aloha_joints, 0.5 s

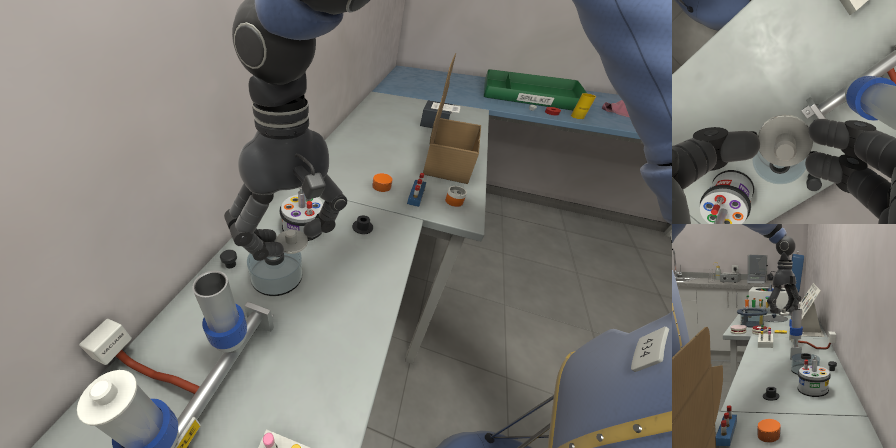R joints 136 11 -107 105 -71 41 123, 627 101 219, 0 0 -100, 48 88 0, 38, tips 0 -31 159, 15 29 160, -15 30 160. Torso joints 444. Camera 393 352 545, 41 -64 -65, -83 -56 3
[2.368, 0.193, -1.873, 1.833, -1.232, 0.715, 2.141, 0.25, 0.000, -0.031, 0.159, 0.015, 0.029, 0.160, -0.015, 0.030, 0.160, 0.444]

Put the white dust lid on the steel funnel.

[2.415, -0.012, -1.931, 1.586, -1.190, 0.831, 2.099, 0.15, 0.000, -0.026, 0.157, 0.015, 0.025, 0.159, -0.015, 0.024, 0.158, 0.444]
